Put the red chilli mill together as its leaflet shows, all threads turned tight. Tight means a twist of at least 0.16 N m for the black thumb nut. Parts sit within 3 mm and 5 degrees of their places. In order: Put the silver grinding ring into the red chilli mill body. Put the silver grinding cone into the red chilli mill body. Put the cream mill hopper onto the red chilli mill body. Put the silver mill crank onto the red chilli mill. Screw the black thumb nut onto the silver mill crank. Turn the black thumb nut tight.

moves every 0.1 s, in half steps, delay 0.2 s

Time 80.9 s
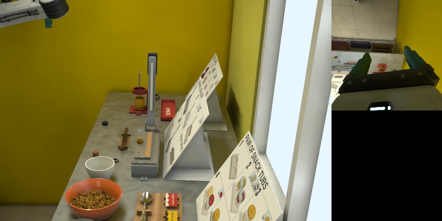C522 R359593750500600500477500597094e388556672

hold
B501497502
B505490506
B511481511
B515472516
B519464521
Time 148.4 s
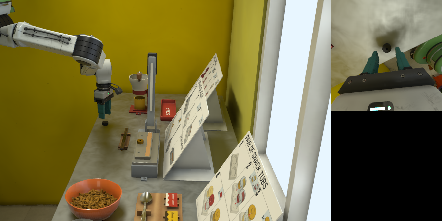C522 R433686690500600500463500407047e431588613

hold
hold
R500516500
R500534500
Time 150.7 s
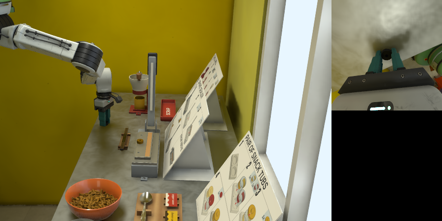C522 R432695690500600500463500407029e430595615

R491416543500480500500e515438528
R503410551500472500500e514434539
R517412558499464502500e512436551
R529416562499458502500
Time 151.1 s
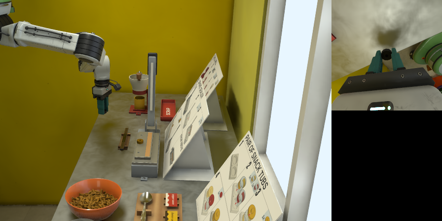C522 R430680695501600500470500405029e433585617

R538422565500454500500
R546428567500450500500
R554434566500446500500
R558438566500444500500e497472557
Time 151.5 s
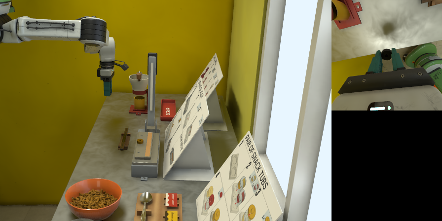C522 R436662708500600500500500400029e434573628

R563440566501442498500e496478561
R567444566501440498500e494488564
R572452565500440500500e491498574
R573458563500440500500e487506577
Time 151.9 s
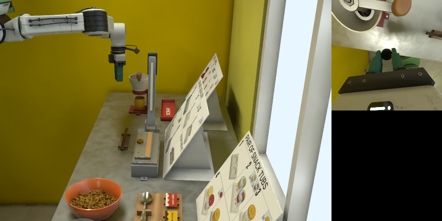C522 R448649723500600500539500408029e434567641

R570468556501444498500e485508578
R563480544501452498500
R547498527501468498500
R528512510501482498500
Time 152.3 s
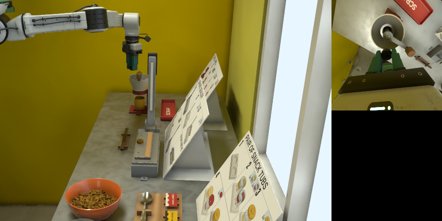C522 R463640736499600500574501433029e431568657

R512514502
R504510500
R500506500
hold
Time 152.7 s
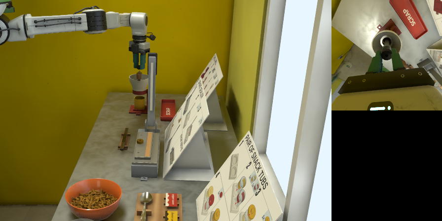C522 R470641740500600500584500445029e429571664

hold
hold
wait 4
R500500500498500499500
R500504500
